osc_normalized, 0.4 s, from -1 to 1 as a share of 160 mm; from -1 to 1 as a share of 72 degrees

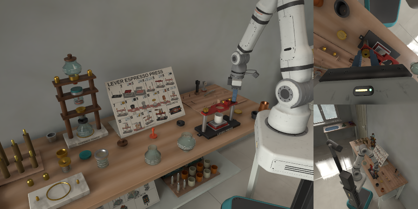R 278 -237 149, 0 0 -100, -2 100 0, 23. Base. Camera 308 952 717, 29 -83 -47, -95 -32 -2

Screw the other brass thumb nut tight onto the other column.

[0.000, 0.000, -0.002, 0.004, 0.001, -0.446, 0.71, 0.000, 0.000, 0.000]
